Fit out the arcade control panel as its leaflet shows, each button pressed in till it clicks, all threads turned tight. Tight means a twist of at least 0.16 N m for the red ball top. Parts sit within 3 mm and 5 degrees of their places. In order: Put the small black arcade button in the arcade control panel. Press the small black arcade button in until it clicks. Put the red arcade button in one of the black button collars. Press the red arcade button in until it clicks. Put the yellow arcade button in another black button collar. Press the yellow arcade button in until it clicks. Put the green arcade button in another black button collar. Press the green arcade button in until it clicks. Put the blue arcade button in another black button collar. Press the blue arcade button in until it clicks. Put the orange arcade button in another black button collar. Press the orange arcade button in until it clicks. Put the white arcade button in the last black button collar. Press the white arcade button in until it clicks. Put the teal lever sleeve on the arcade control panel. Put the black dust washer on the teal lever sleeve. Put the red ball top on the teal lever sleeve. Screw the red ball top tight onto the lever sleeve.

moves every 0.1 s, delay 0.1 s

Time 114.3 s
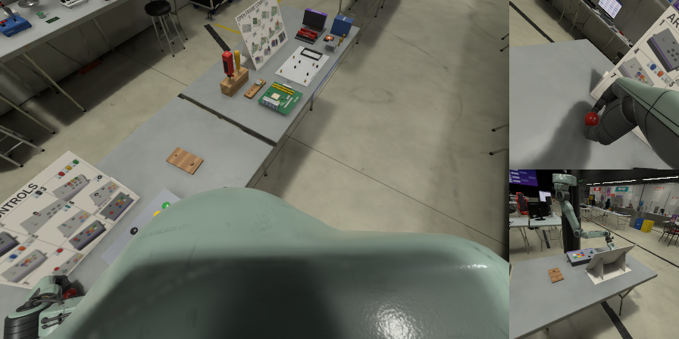C562 R335699229500600500409500542016t520532649i520582650m508553590r487549580e448653236

Rt501507498i501493498m500499496r500500496
hold
Rt501507499i501492499m500500496r500500496
Ri500493499m500500496r500500497
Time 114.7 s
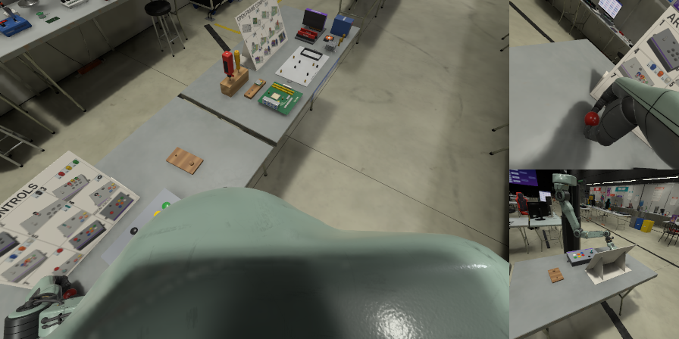C562 R335699229500600500409500542014t520533648i521581650m508552586r487549576e448653236

R501498501m500500496r500500497
R503493502m500500496r500501497
R507487504500499500500
R515482508500494500500m500500496r500501497
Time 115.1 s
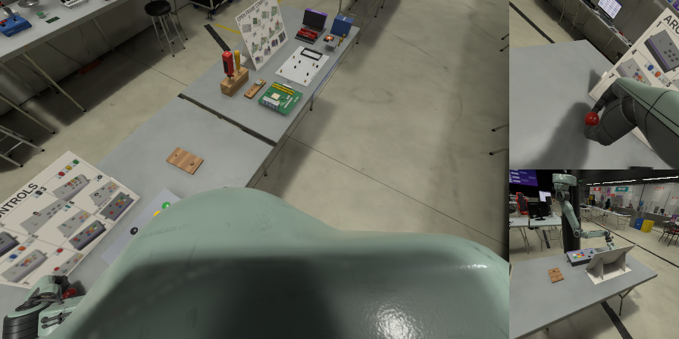C562 R336696230500600500409500542014t520533649i520581650m508552581r487549572e448653237

R521478513500488500500
R528478516500485500500m500501497r500501497
R532478518500484500500
R533479519500483499500
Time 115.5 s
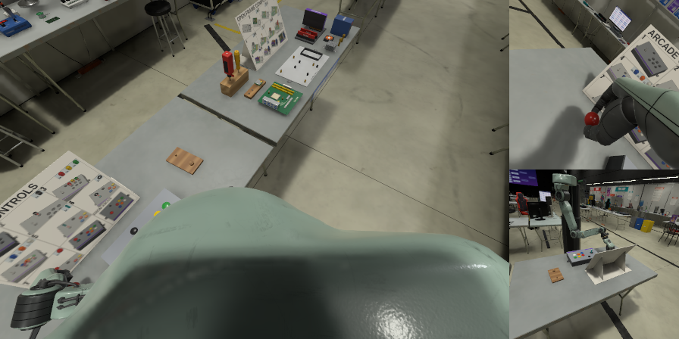C562 R346687236499600500403499524015t520533649i520581650m508553577r486550569e456657240

R533480520500482499500m500501499r500501499
R534481520500481499500
R535482520500481499500
R535482521500481499500
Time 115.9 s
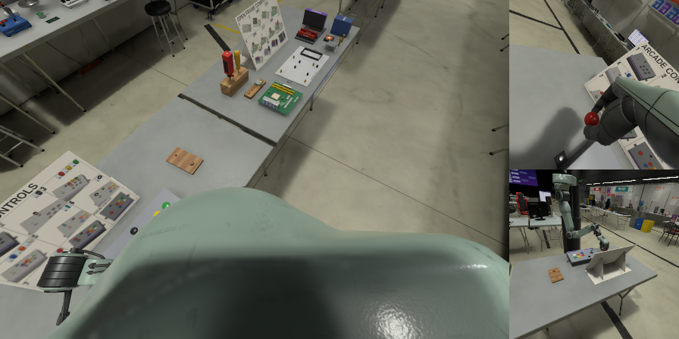C562 R361678244499600501400499496015t520533649i520581650m508554576r486552568e467660246

R535484521499482499500
R536485521499482498500
R535487521500483498500
R532492519500484499500
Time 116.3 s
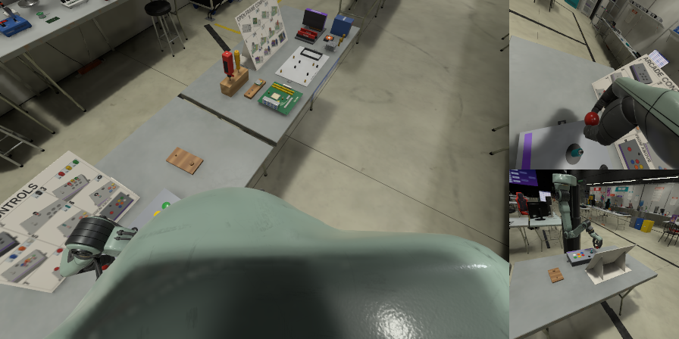C562 R377671254499600500405499469015t520533649i520581650m508554576r486552568e473662249

R527498515500486499500
R517505510500492498500
R507510505
R502508502
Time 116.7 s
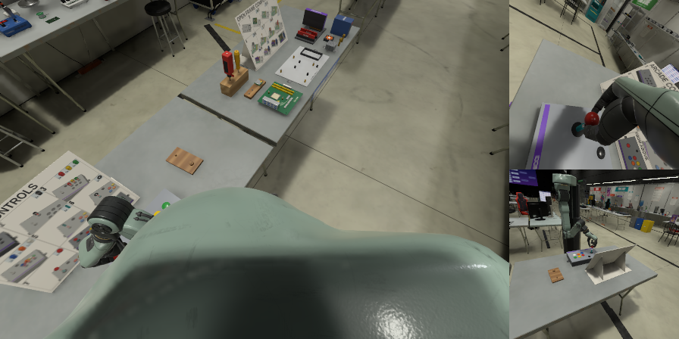C562 R387671259499600500411499454015t520533649i520581650m508554576r486552568e477662251

hold
hold
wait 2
R500502500
R501504501
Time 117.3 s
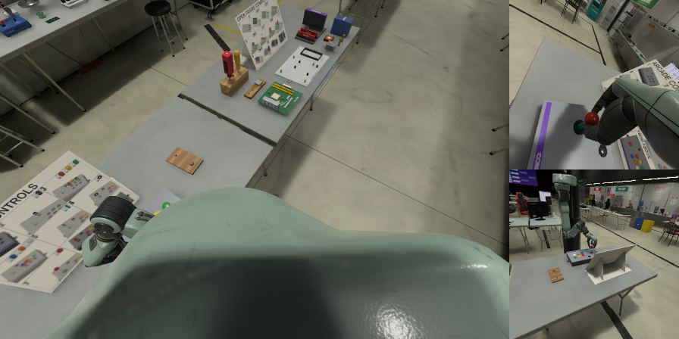C562 R387672260500600500411500454015t520533649i520581650m508554576r486552568e478662251

R501504501
R500504500500501500500
R500504500500508500500
R501503500500516501500
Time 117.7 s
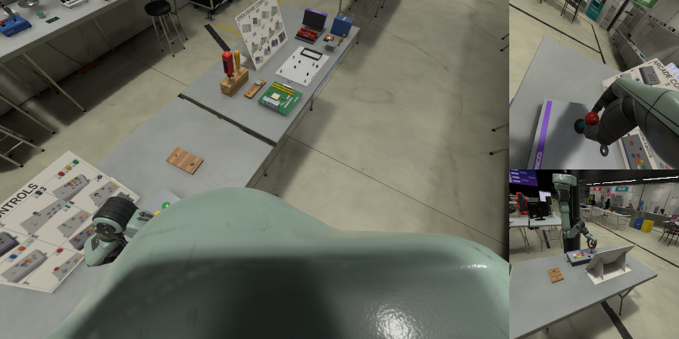C562 R387674260500600500411500455015t520533649i520581650m508554576r486552568e479663250

R501501499501525501500
R501501499501533500500
R501501500500536500500
R500501500500535500500
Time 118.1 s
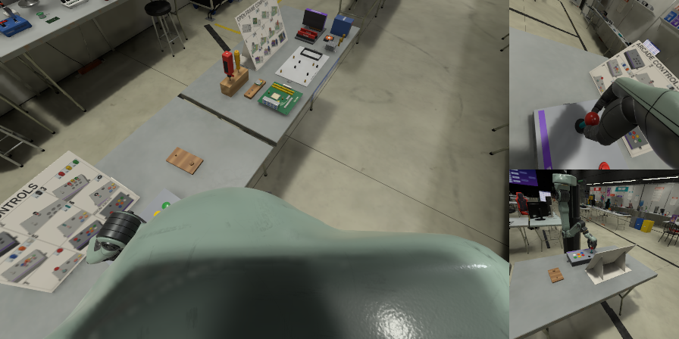C562 R387675260500600500400500490015t519533649i520581650m508554576r486552568e487664247

R500501499500535500500
R500501499500535500500
R500501499501535500500
R500501499501536499500
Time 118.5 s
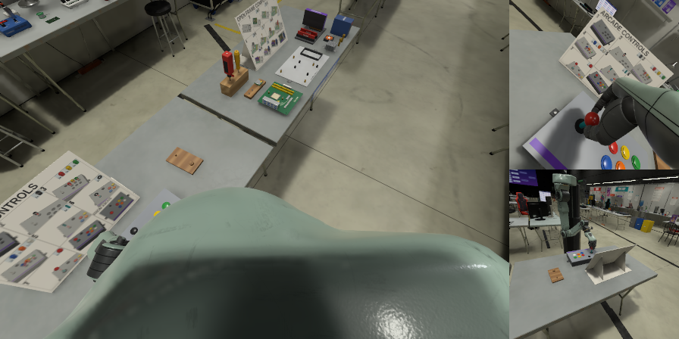C562 R387675259499600499410500544015t519533649i520581650m508554576r486552568e489664245

R500501499500535499500
R500501499500521499500
hold
R500501500500501500500
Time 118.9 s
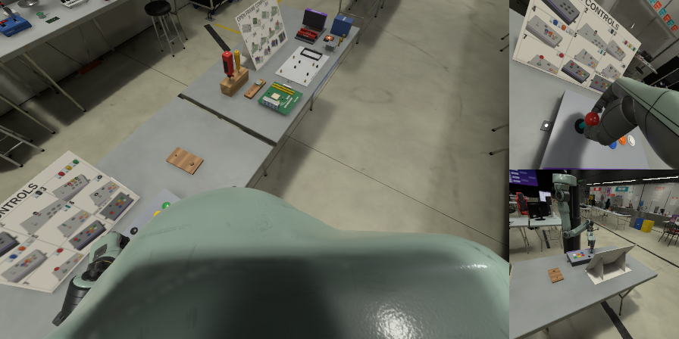C562 R388675259499600500439499579015t519533649i520581650m508554576r486552568e483663244

hold
hold
Rt501505499i501494499
Rt500502500i500498500
Rt500499500i500501500
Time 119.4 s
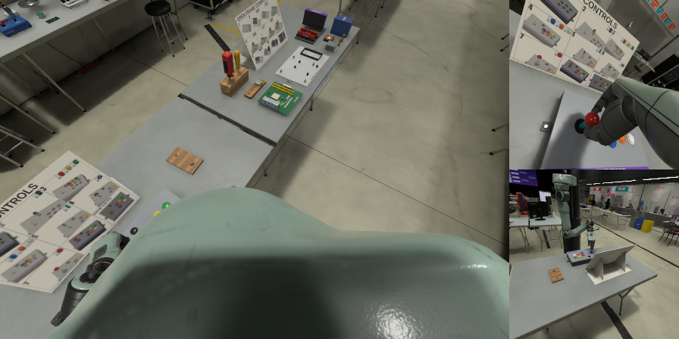C562 R387675259499600501440499580016t519532649i520582650m508554576r486552568e482663244

hold
Rt500499500i500501500
Rt500499500i500501500
Rt500497500i499503500
Rt500493500i499506500m500499504r500499503
Rt501493500m500499507r500498507
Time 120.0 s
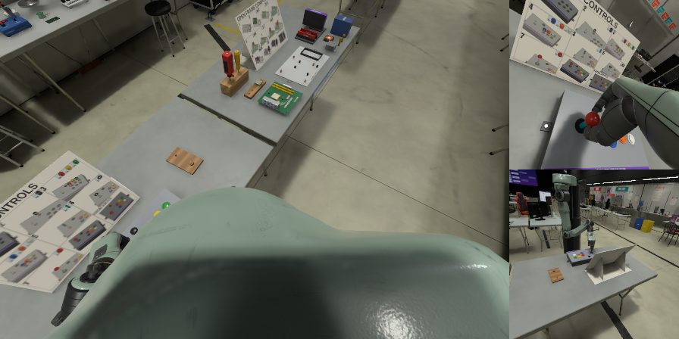C562 R388675259499600500440499580019t519531649i520584650m508554576r486552568e482663244

Ri500503500m500500507r500497508
Rm500500507r500498507
Rm499500506r500499505
R500499498m499499505
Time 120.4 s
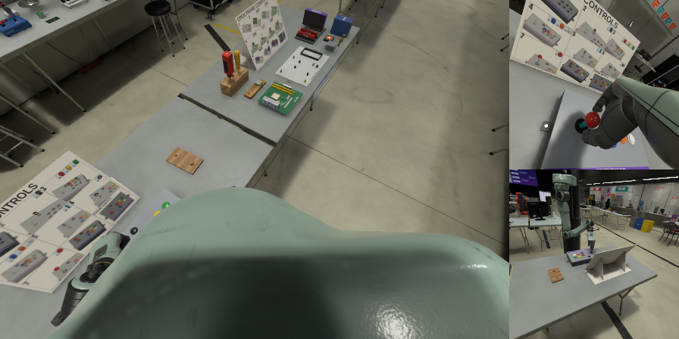C562 R388675259499600500440499580028t519524649i519589650m508553584r487548576e482663244

R498498490m500500502r500500502
R499498485m500500502
R515499496500498499500
R528500512499497499500
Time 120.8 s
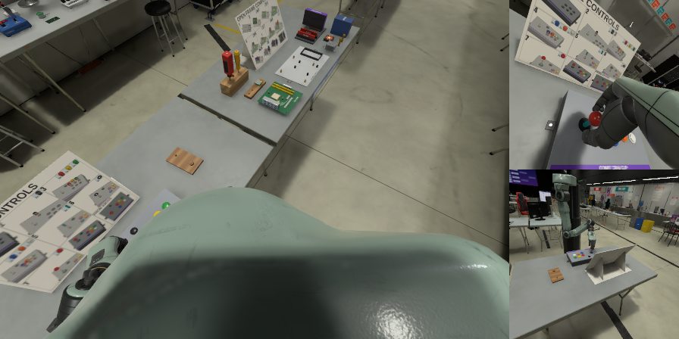C562 R387674255499600501440499580029t520524649i519590650m508552589r487548580e482663243

R511500526499496500500i500493499
R483500529500496500500i500491499
R464500508500497499500i500497500
R462501481500497500500i499500500
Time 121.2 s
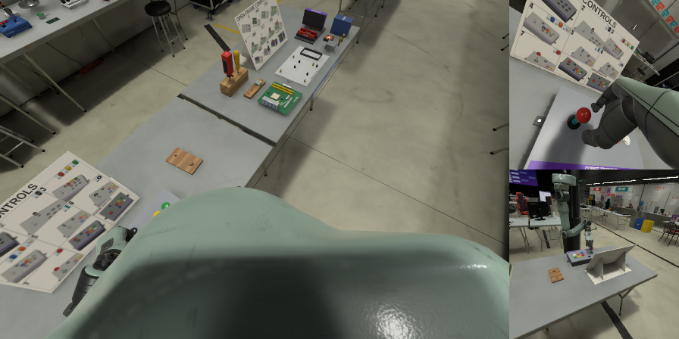C562 R389674264500600500435500576028t520524649i520589650m508552590r487548580e483663244

R488500467501496501500i500501500
R520500470501496501500t507512500
R538500495500496501500t502503500
R536500522500497500500t500501500
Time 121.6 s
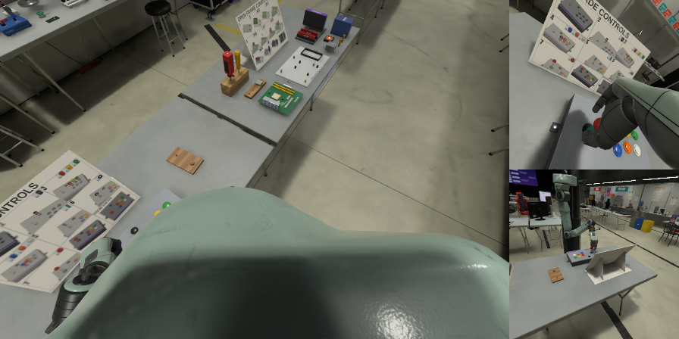C562 R386675254500600501431500572028t520523649i520589650m508553590r487548580e483663244

R511502535499498499500t499499500
R480501529499497500500i499489499
R463500503500496499500i500497500
R465500477501496499500i500499500
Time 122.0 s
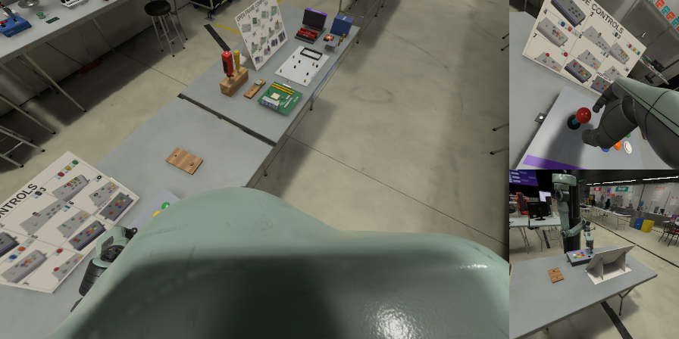C562 R388674264499600499427500568028t520524649i520589650m508552590r487548580e486664245

R493499467501497501500t506505500
R522500472500497501500t508511500
R538500499500496501500t502503500
R534499526500496501500
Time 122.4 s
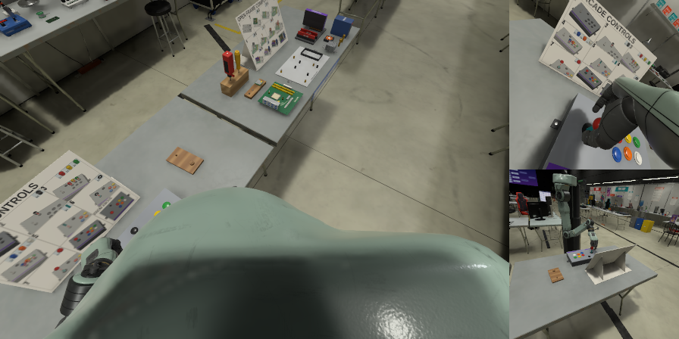C562 R386675254500600500423500564028t520523649i520589650m508552590r487548580e485663244

R506501535499497499500
R476501526499497499500t499500500i500489499
R463501499501497499500i500497500
R468500473501497500500i500499500
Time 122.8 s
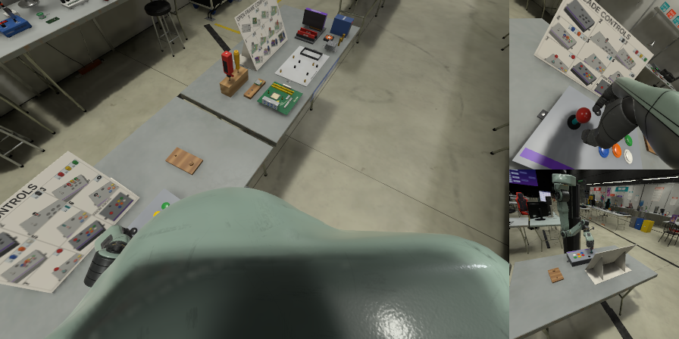C562 R388674264500600499419500559027t520524649i520589650m508552590r487548580e486664245

R497499466500496501500t507505500i500501500
R525500475500497501500t509512499
R536500503500497501500t502503499
R530500529500496500500
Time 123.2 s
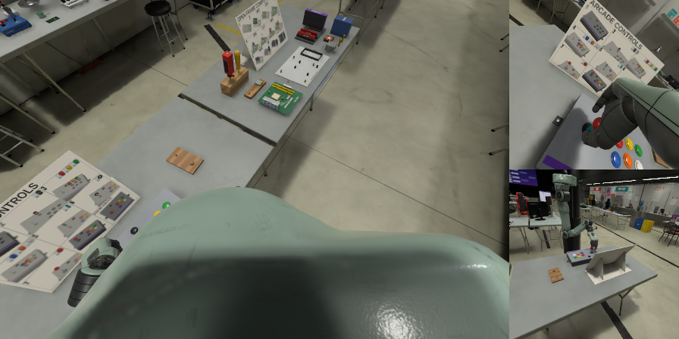C562 R387675254500600500416500555028t520523649i520589650m508553590r487548580e488664245

R503501535500497499500
R474501523500497500500i499489499
R463500495500497499500i499497500
R471500470500496499500i500499500
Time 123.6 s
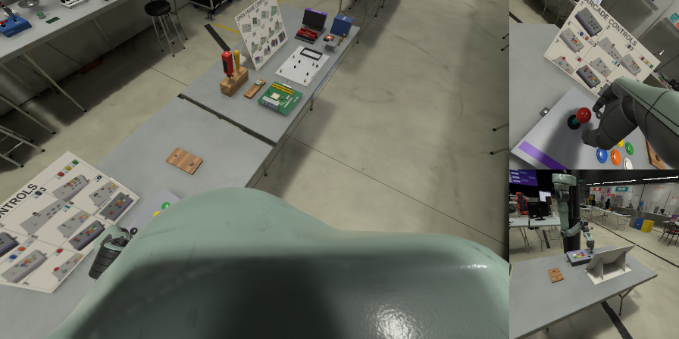C562 R387675264499600500413500549028t520524648i520589650m508553590r487548580e488664245

R501500466500496501500t506506501
R528500478500497501500t507512500
R536500507500497501500t502503500
R527500531500496501500t499500500
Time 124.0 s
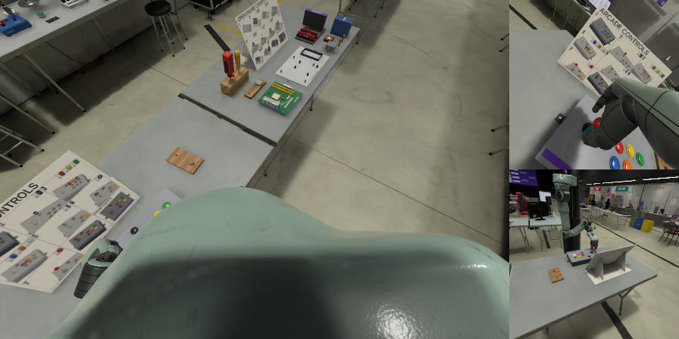C562 R388675254500600500410500545028t520524649i520588650m508552590r487548580e489664245

R501502535500497499500t499499500
R473501522500497499500i499489499
R464500494500497499500i500497500
R473500468500497500500
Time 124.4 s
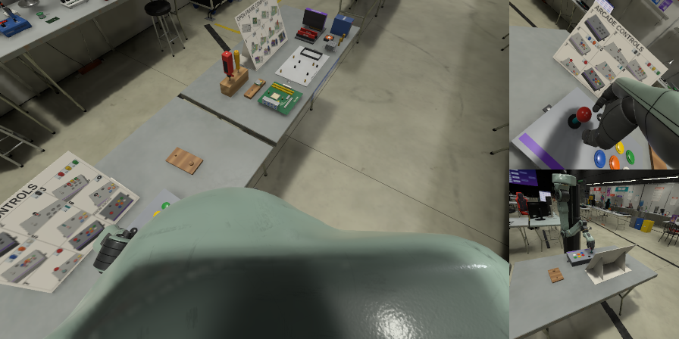C562 R387675264499600500408500539027t520524649i520589650m508552590r487548580e488664245

R502499465500496501500i500500501
R529499479500497501500t509512500
R535500507500497500500t502504500
R526500532500497500500t500501500i500500499
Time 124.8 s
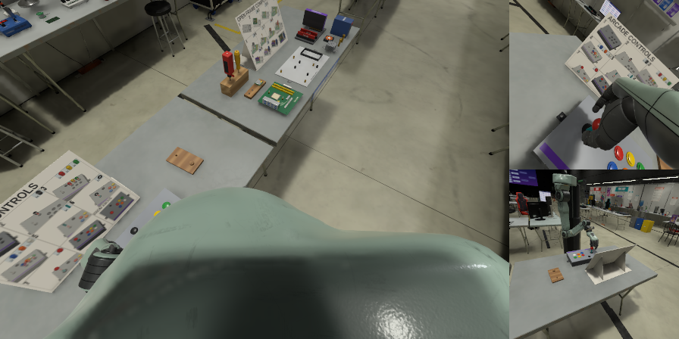C562 R388675254500600500406500534028t520523649i520589651m508552590r487548580e491664245

R501501535500497499500
R474501522500497500500i499487498
R465500496500497500500i500495500
R472500468500496500500i500499500
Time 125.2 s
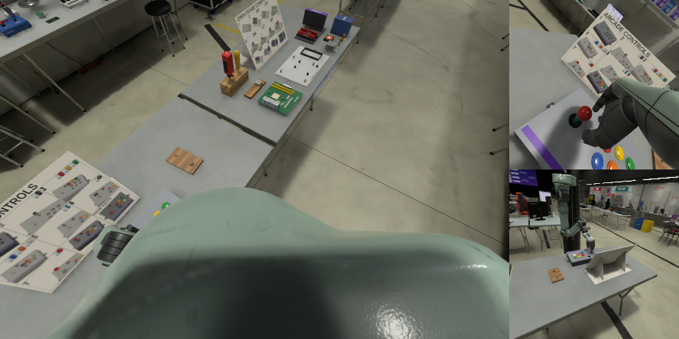C562 R387675265500600500404500529028t520524649i520589650m508552590r487548580e488664245

R485499467
R493499483t511513500
R497501497t506512499
R499501501500500500500t501503500
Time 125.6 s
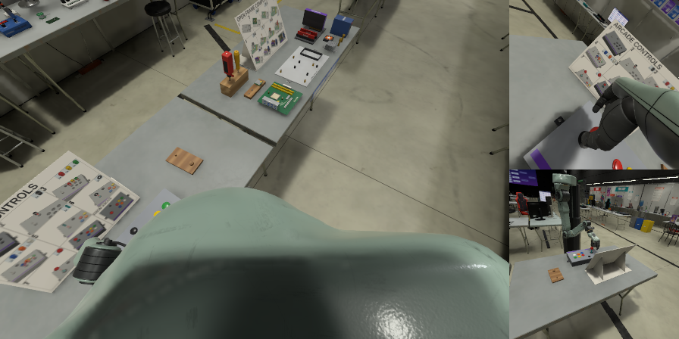C562 R380675255500600500403500525029t519522649i520588650m508552590r487548580e483663246

Rt499499500
hold
Rt498498500
R507500499t498498500
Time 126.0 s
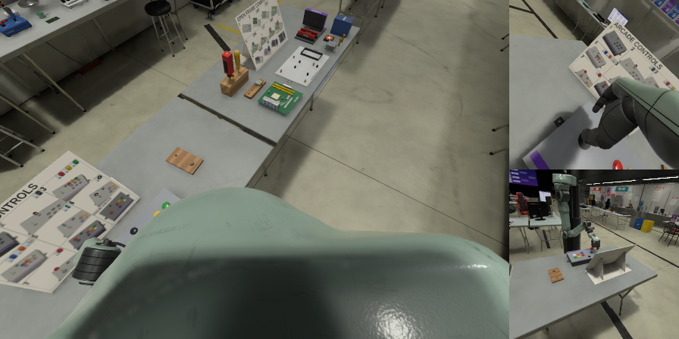C562 R380675255500600500403500525027t521525648i520588650m508552590r487548580e483663246

R526500495500498500500t498499500
R538500498500496500500
R531500518500496500500
R516500535500497500500t501500500
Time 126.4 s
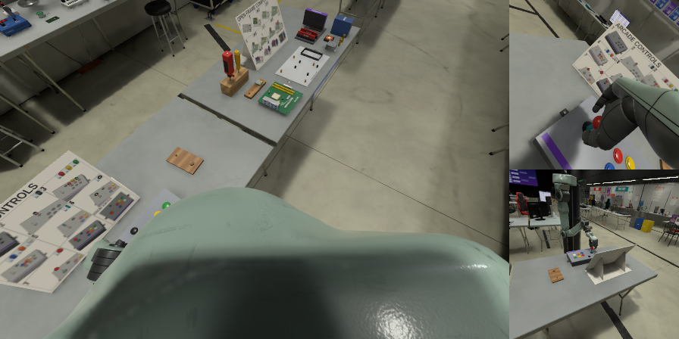C562 R390675254500600500402500522028t519523648i520588650m508553590r487548580e493664245

R490502533500498499500
R467501515499497499500i500487499
R467499486500497499500i500496500
R482499462501497500500i500499500
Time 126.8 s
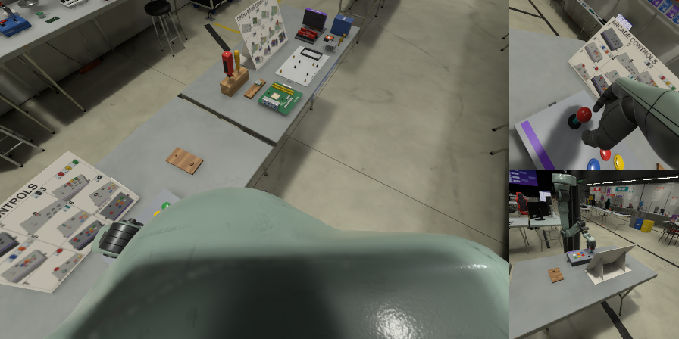C562 R386675264500600499401500517028t520523648i520589650m508552590r487548580e487664246

R510499466501496501500i500501500
R533500486500496501500t509513500i500501500
R532501514499497500500t502505500
R517500537499497500500t500501500
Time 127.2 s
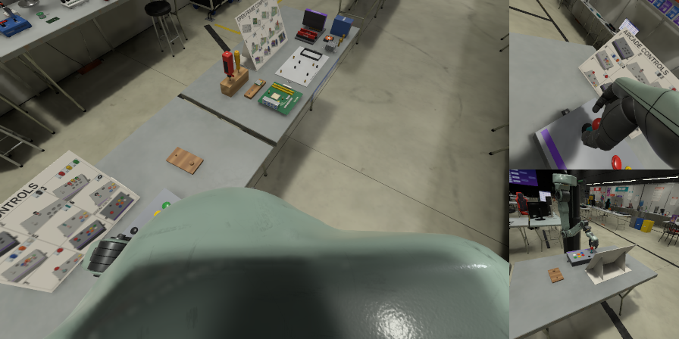C562 R389675254500600501401500511028t520523648i520588650m508553590r487548580e492664246

R492501535500497499500
R469502516500497499500i499487499
R467500489501497500500
R482499463501497500500i500499500
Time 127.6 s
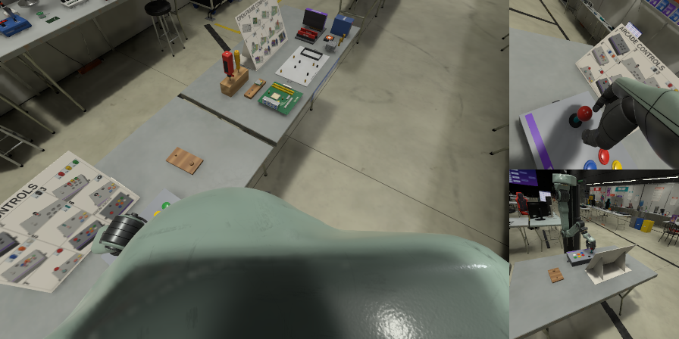C562 R386675265500600499400500505028t520524648i520589650m508553590r487548580e486664246

R509499464500497500500
R533500483500497501500t511512501
R532500512499496501500
R516500536499496500500t500501500
